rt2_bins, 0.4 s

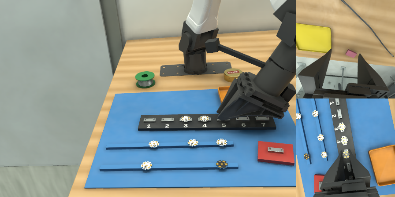R 325 -254 852, -1 -49 -87, -100 3 -1, 19. L 398 297 948, 3 -1 -100, 8 100 -1, 75. Camera 885 -318 1240, -84 -13 -52, -9 99 -11

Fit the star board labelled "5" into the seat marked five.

0 127 128 126 127 129 128 224 128 128 128 128 128 128 0
